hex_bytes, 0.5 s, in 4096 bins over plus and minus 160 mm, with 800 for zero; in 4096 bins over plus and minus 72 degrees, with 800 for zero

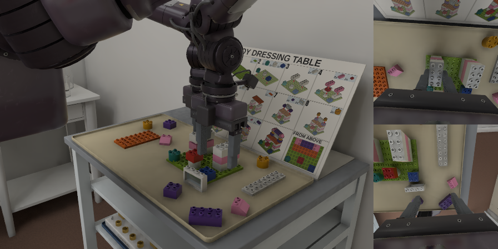R 63 311 646, 0 100 0, 67 0 -74, 74. L 42 348 865, 1 100 1, 62 0 -79, 31. Base. Camera 422, 0 35 94, 100 0 0

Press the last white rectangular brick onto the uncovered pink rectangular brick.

80B7FF80580080080053980F8027A4800800800FF8800800800
